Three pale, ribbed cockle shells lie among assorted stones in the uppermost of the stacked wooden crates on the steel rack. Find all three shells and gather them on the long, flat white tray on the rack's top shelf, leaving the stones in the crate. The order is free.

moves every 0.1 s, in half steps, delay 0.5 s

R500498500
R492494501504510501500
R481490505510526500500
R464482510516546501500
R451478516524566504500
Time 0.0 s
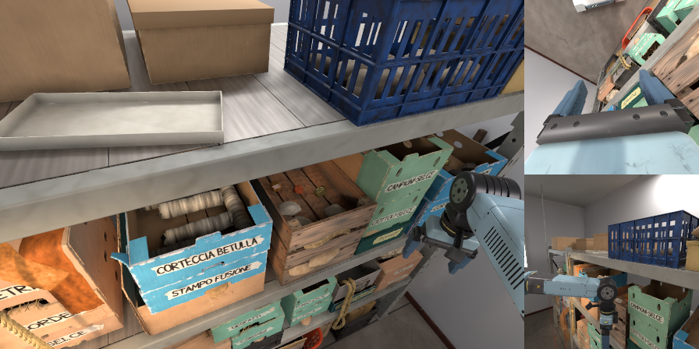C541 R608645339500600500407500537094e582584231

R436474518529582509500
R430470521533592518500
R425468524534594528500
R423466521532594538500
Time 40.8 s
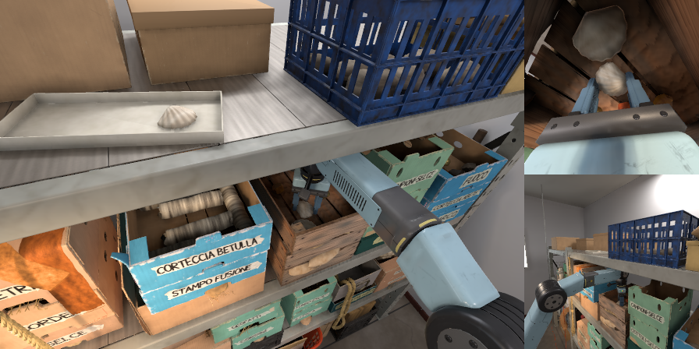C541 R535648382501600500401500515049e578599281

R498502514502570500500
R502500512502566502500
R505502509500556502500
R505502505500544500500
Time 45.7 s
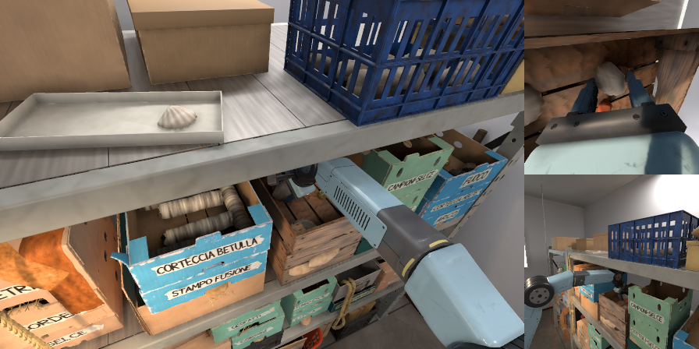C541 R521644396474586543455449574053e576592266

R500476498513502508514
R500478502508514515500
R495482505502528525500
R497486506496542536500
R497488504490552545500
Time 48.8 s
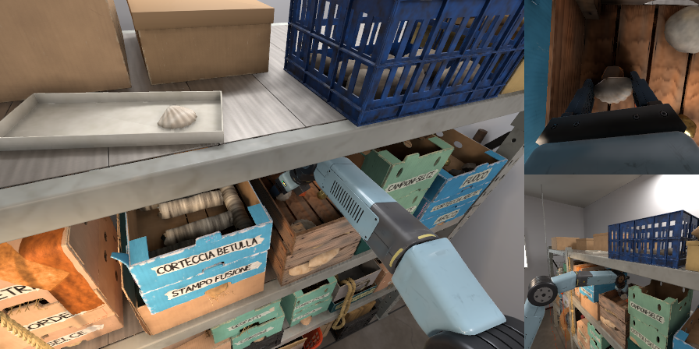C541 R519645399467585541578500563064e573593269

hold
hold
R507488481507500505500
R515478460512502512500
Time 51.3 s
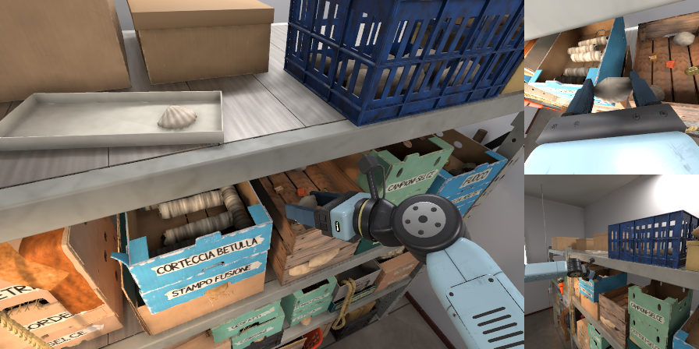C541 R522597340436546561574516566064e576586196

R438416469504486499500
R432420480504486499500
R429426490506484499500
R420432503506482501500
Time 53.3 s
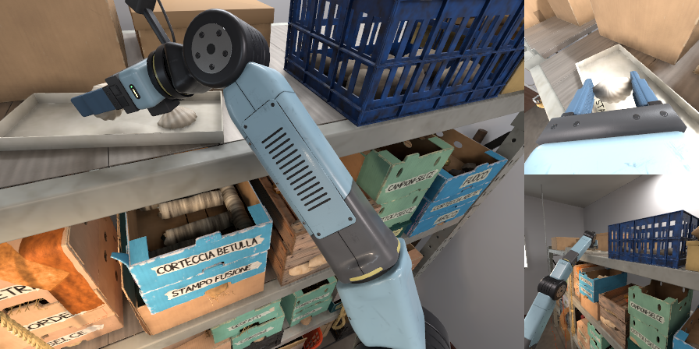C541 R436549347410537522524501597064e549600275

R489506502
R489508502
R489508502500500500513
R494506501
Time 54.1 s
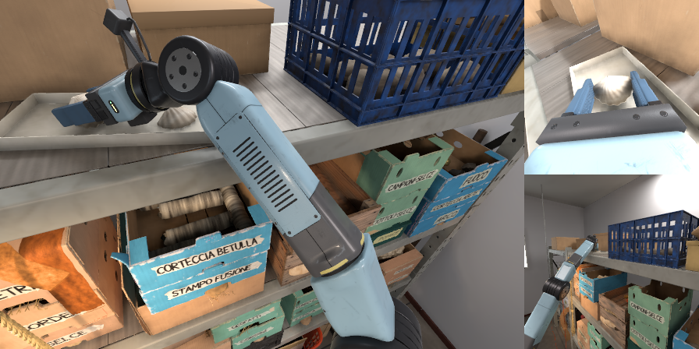C541 R426554350408534519521500598064e543604279

R522478492
R549458484505500497500
R582448471519496493500
R600456460535492486500
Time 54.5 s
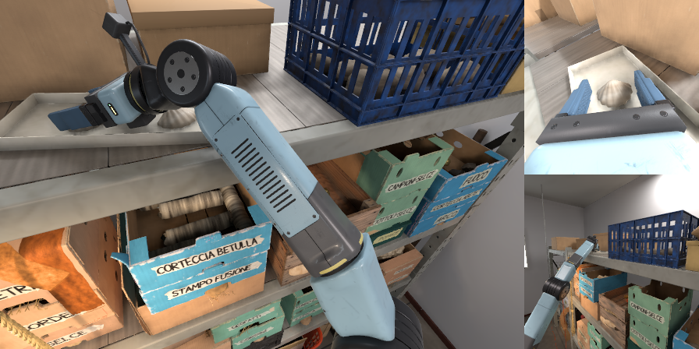C541 R426555350408534519521500598077e544604279

R612468448548490482500
R605486441555488477469e594442388
R605502441562484472500e575448367
R605508441567482467500e556458359
R609516445569480465500
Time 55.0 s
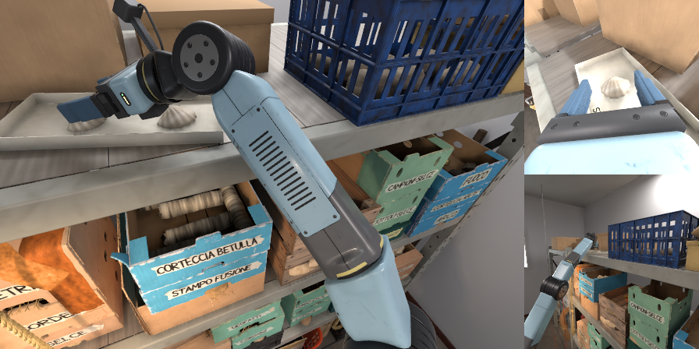C541 R434549347408535520519494598077e549600276

R604526451569476463500
R592534463567476463500
R577538477565476462500
R569544489563474462500
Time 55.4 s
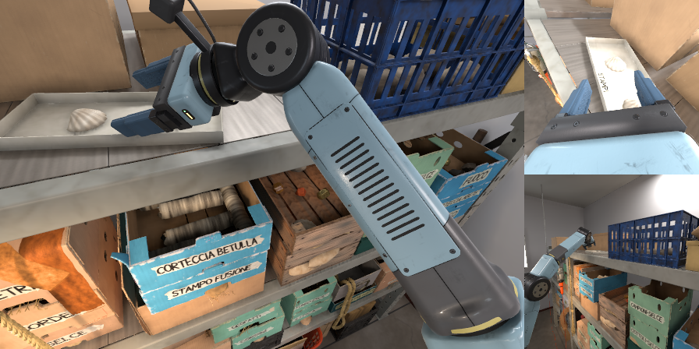C541 R460546334413541528504449586072e571586246

R567550497561474462500
R566554503561474462500
R564556507562472460500
R558560514560472457500
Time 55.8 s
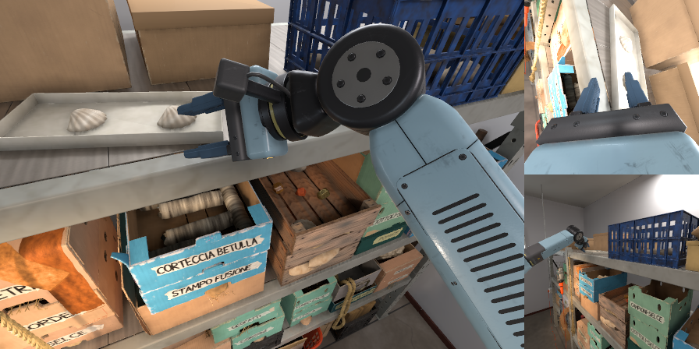C541 R479551326418546535479420556046e574584225

R554560519556474457500
R550560527552474458500
R550558531550474458500
R547558536548476457500
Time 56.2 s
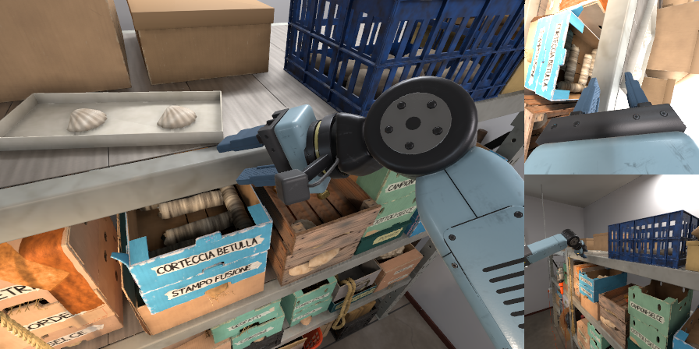C541 R493561325424549542450414511046e575584209

R544558540548476455500
R546566552549472449500
R550572563550470444500
R546574567548470443500
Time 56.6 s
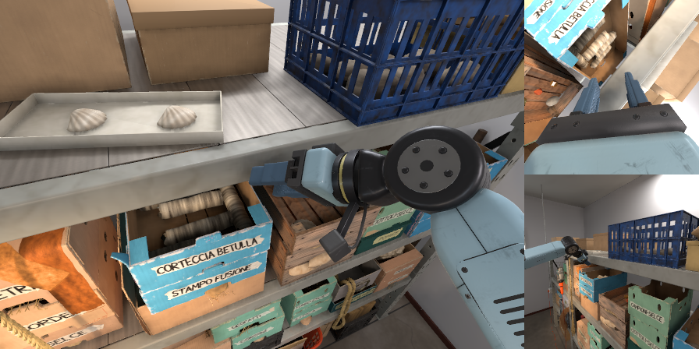C541 R506576330431553549429441463046e577585202

R542570564544470445500
R538564563539472448500
R536562565535472447500
R535566567534470443500
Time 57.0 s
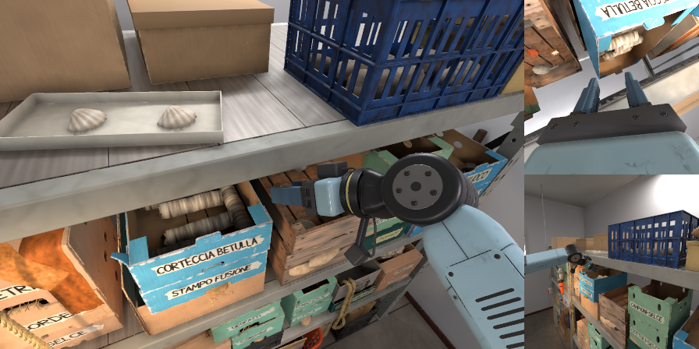C541 R514587338438556555425478438046e578585202

R540574574533466439500
R545584581530460432500
R546590585525456427500
R546588575516460432500
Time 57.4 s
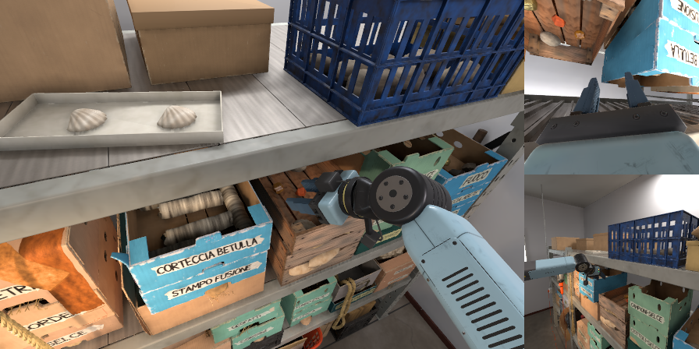C541 R524604353449560562445533423046e579584211

R541580558502464441500
R537568535489474456500
R533558520479482468500
R526542504471490477500
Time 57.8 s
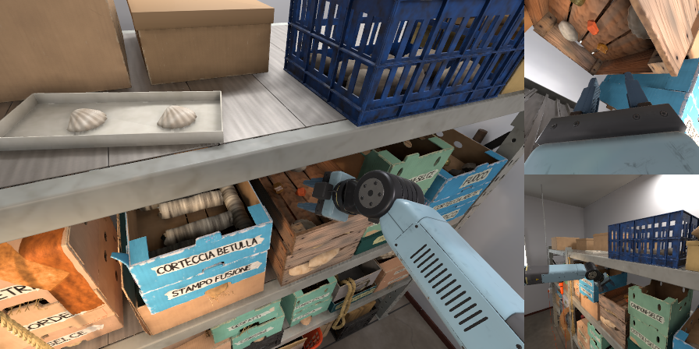C541 R533621369462567564490566425046e578584225

R520534499467496482500
R514524490464500484500
R513518486466502484500
R510512479468500486500
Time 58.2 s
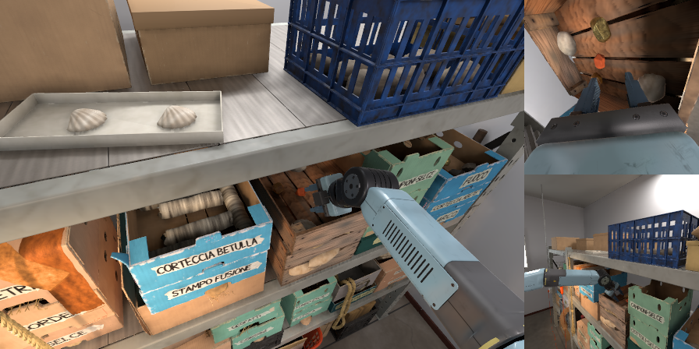C541 R541637380475580555533561427046e577585240

R510508477470500487500
R506506475470500487500
R502506474470500487526
R502506478475500490500
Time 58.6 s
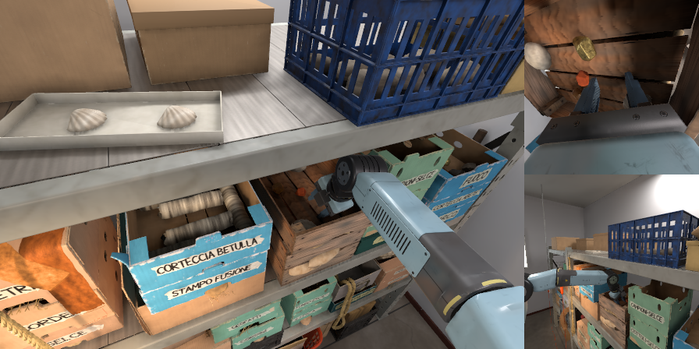C541 R545644380484592537541540418046e576587249

R497504481481500493500
R496502485489500494500
R497500493494500497500
hold
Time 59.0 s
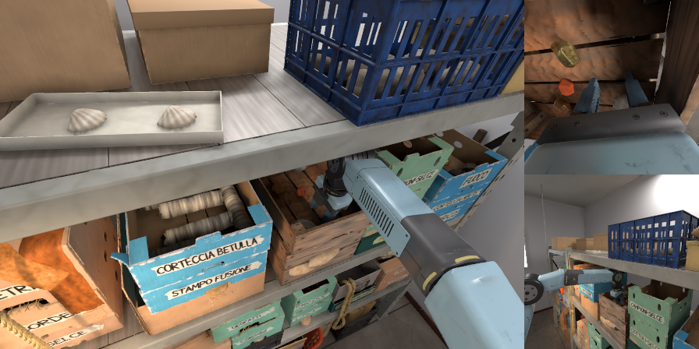C541 R547647375494599513544514411046e574590260

hold
R489498494
R478498488
R467498482
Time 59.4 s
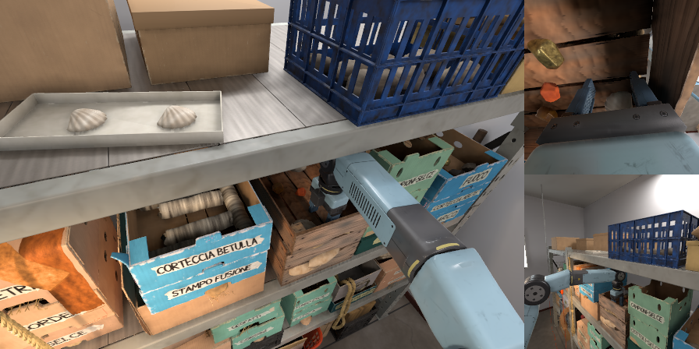C541 R547648372500600501544501410072e573591263

R461496481
R457496480
R461496481
R470498485498500500500
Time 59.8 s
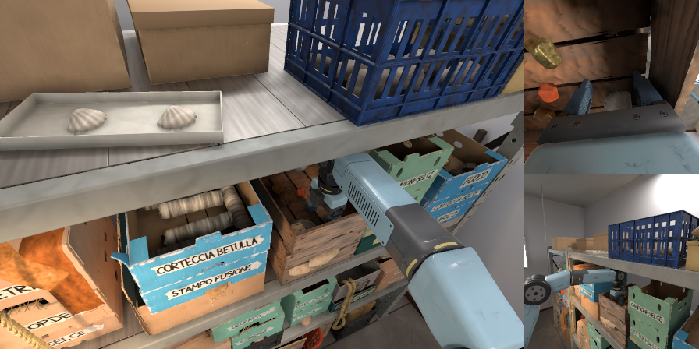C541 R547648372500600500544500410072e573591263

R478498488498500500481
hold
hold
R500498500
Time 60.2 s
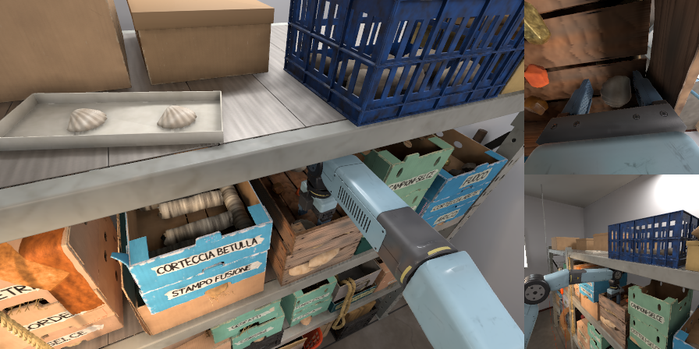C541 R538648368500600501544501410072e571590261

hold
hold
R498500500498502500500
R493500503500516500500
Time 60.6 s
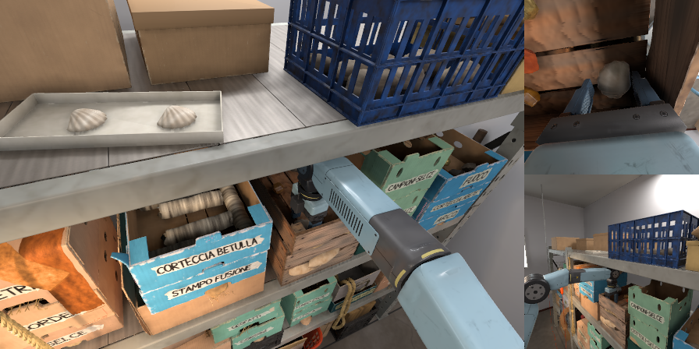C541 R534648366500600500544500410059e571590261

R488500508500530500500
R487498516500538500500
R486500522500540500500
R486500520500544500500
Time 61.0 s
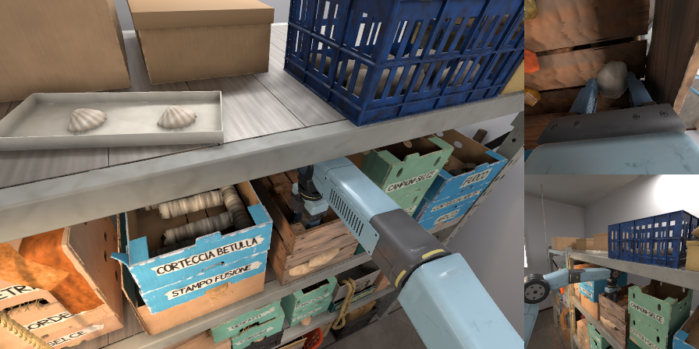C541 R534648366500600500544500410054e570590261

R487500518500546500500
R489498516500548500500
R489498514500550500500
R492500513500550500500
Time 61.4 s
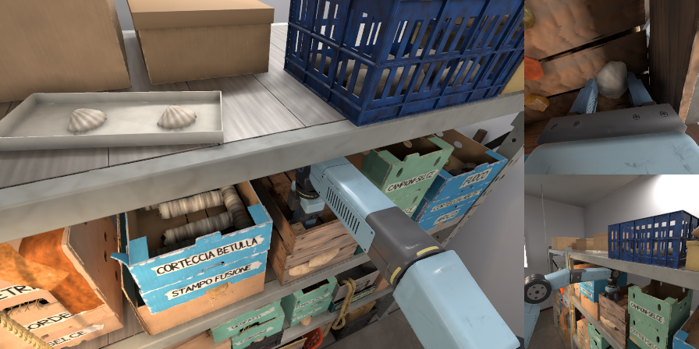C541 R532648368500600500524500403054e569592264

R492500511500550500500
R492498509500552500500
R492498509500554500500
R492500509500554500500
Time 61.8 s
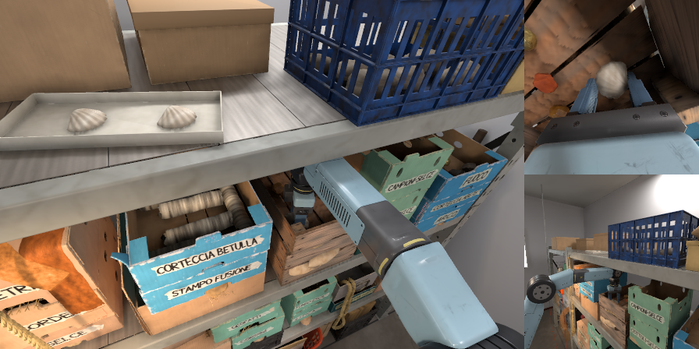C541 R530648372500600500496500400054e567593267

R492500509498554500500
R494500509498556500500
R494500511500556500500
R494500509500556500500
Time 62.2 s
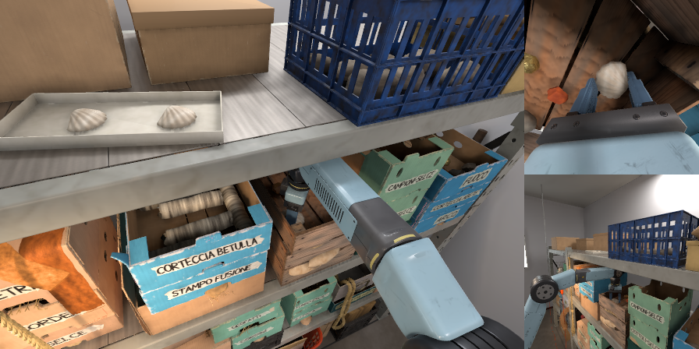C541 R528648374500600500455500410054e564594270

R494500509500558500500e481506507
R494500511500560500500
R494500511500560500500
R494500509500558502500
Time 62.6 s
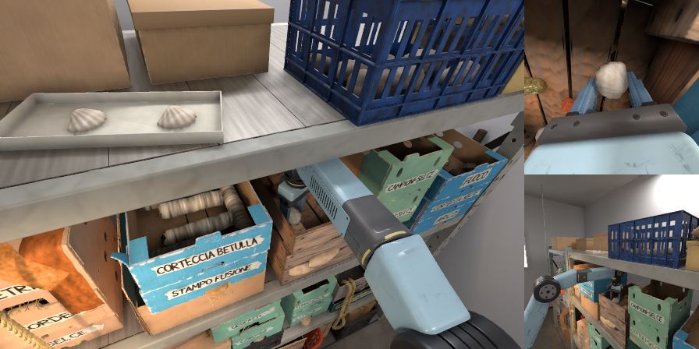C541 R526648376500600500428500431054e562595271

R494500509500558502500
R496500511500558502500
R494500513500560500500
R496500513500562500500
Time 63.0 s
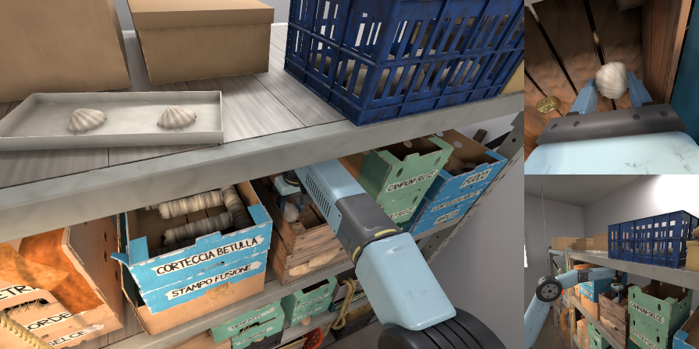C541 R525648379500600500404501472054e558597273

R498500514500564502500
R502500512500568502500
R502500514500570502500
R504500515500568500500
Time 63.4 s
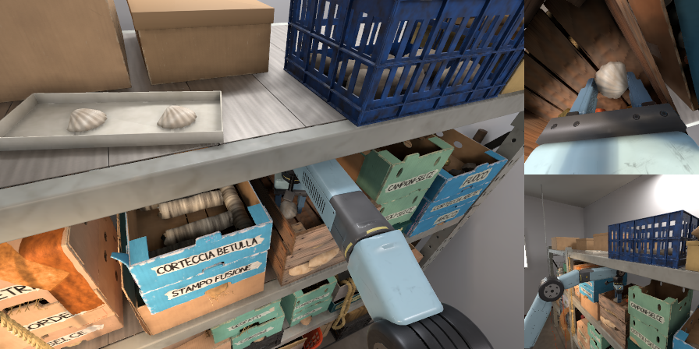C541 R525648382500600500401500513054e556598276

R506502513500562500500
R505502509502548500500
R503502505502534500500
R502502502500518500500
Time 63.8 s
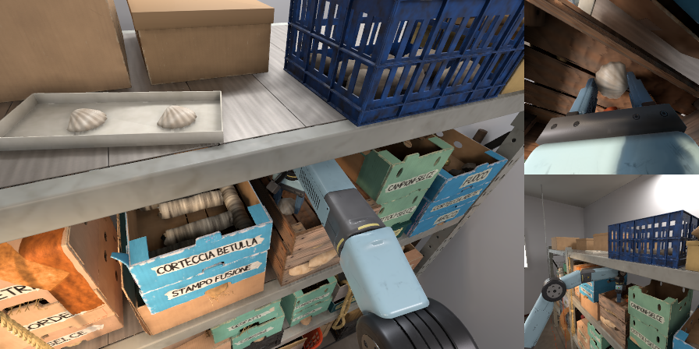C541 R524648384500600500418500557054e553600278

R500502502500508500500
hold
hold
R500502500502498502497
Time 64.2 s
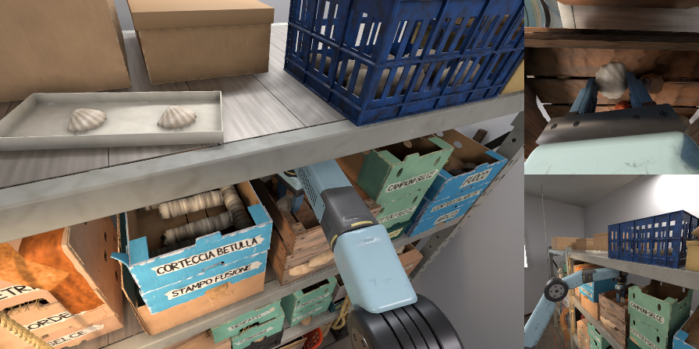C541 R526648387500600500447500585054e551602280

hold
hold
hold
R500500500504500503500
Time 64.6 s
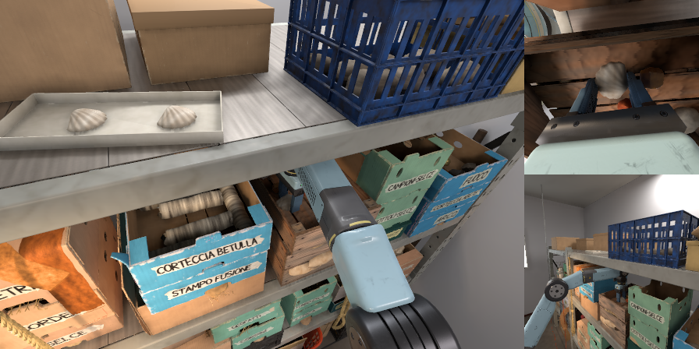C541 R526648387500600500452500588054e551602280

R500498498510500504500
R500496498515498507500
R500494498517498509500
R500492498520498512500
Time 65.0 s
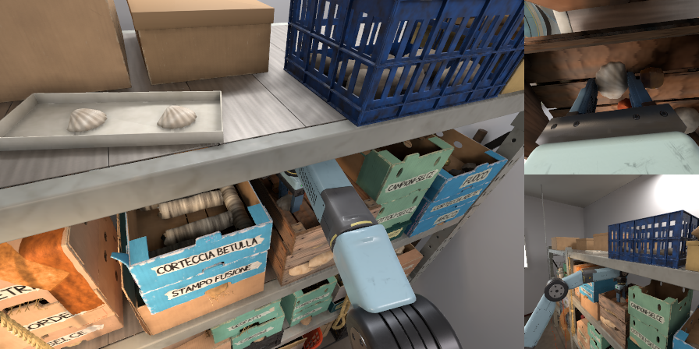C541 R526648387500600500452500588053e551602280

R501492496522498512500
R501492494524500514500
R499492494524500514497
R501492494522500512500
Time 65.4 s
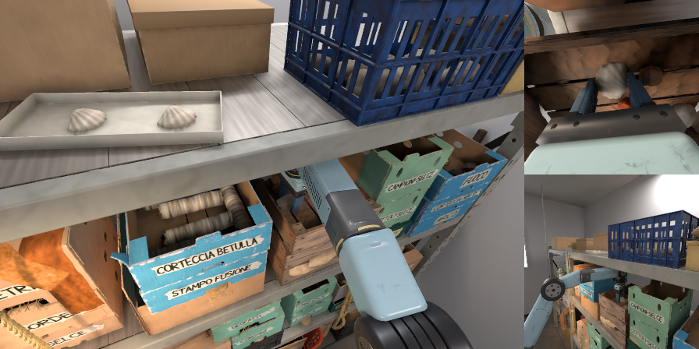C541 R526647387496600507452492588053e553599276

R501492496522498512500
R501494496520498512500
R503494494519500509500
R501494496515500507497
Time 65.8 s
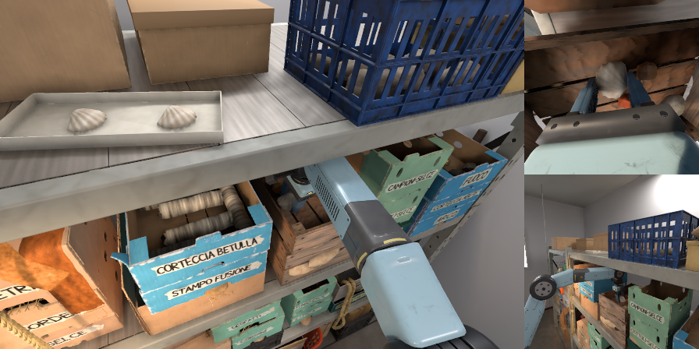C541 R526646387488597522454474585052e557594267

R500496500511500506500
R495500507507498505497
R491500517506498503500
R486502524
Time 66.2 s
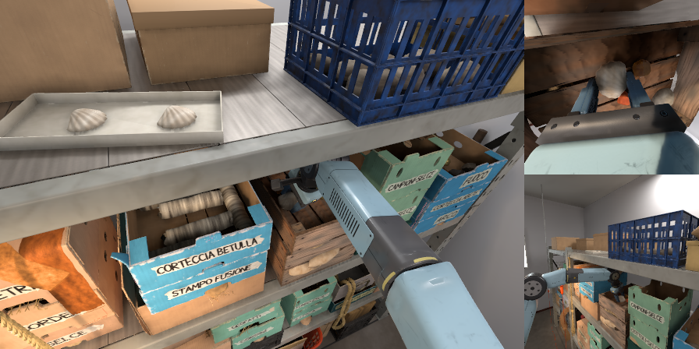C541 R526644386479590538457457579051e564589255

R483502528
R483502528
R483502526500500500500
R486502522498500498500
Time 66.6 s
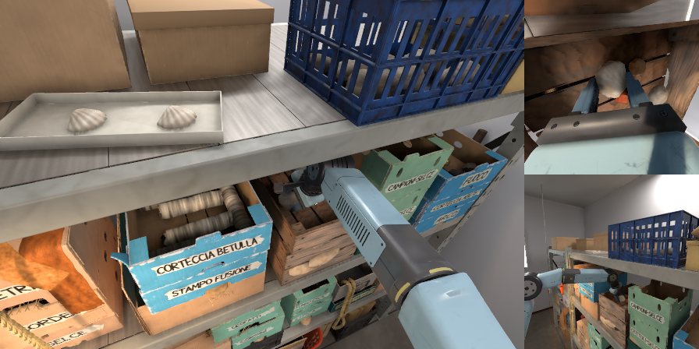C541 R526643387476587543458451577048e565589253

R489502516496500497500
R492502511496498497500
Re486506510
R497502504
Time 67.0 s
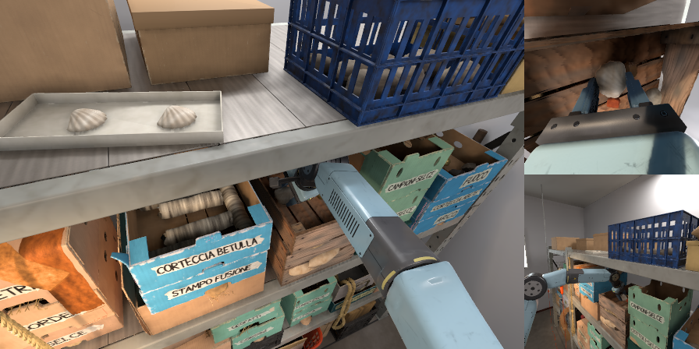C541 R523643393476587543459451576048e562591259

R498500502500500500509
hold
hold
hold
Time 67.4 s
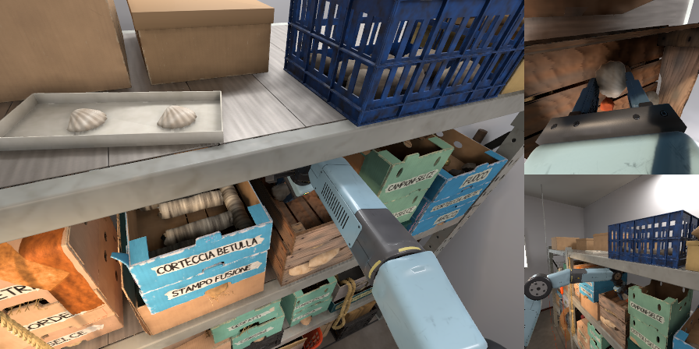C541 R522643395477588541458453578048e559592263

hold
hold
R500488498506500501505
R500480498511500506516
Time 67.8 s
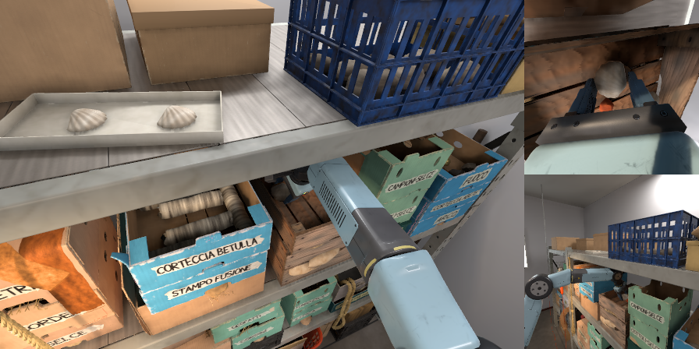C541 R521644395477589541458454578057e559593263

R501474496517500509500
R502472498518502511512
R498476500513514518500
R497480504508528526500
R497486504500540536500
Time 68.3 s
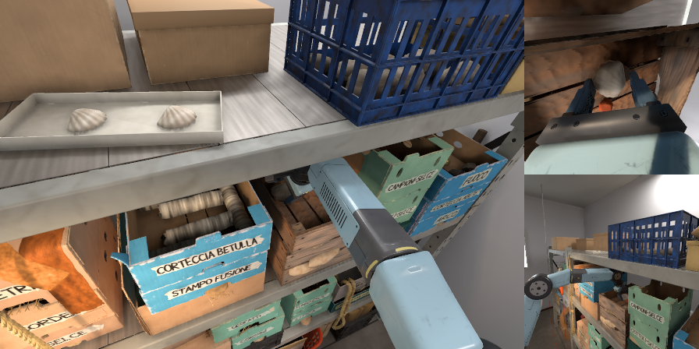C541 R521643395477587543458451576066e559592262

R500484502494548546500
R502492500485554550500
R502500500478556549500
R502508500468558545500
